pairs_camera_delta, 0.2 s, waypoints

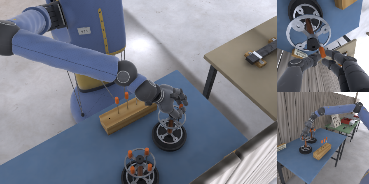R 181 56 1183, 59 23 77, -4 -95 31, 4, tips 0 -15 177, 15 15 179, -15 6 176. Base. Camera 1214, -1 -60 -80

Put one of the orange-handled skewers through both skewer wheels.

position x=+0 y=+6 z=+8 rotation rx=+0.4 ry=-0.4 rz=+0.4 grip=-4 thumb thumb_x=+0 thumb_y=+4 thumb_z=-2 index index_x=+0 index_y=-7 index_z=-3 middle middle_x=+0 middle_y=+0 middle_z=+0 | base forward=-1 left=+1 turn_left=+0.0
